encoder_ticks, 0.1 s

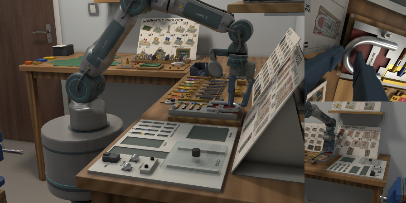R joints 2 31 82 0 71 -92, 621 -20 54, -7 0 -100, -100 0 7, 26. Torso joints 16. Base. Camera 748 -1232 423, -32 90 -29, 95 32 -3
2069,2399,2976,2046,2858,1001,26,16,0,0,2048

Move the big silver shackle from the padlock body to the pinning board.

2069,2426,2952,2045,2884,1002,26,16,0,0,2048
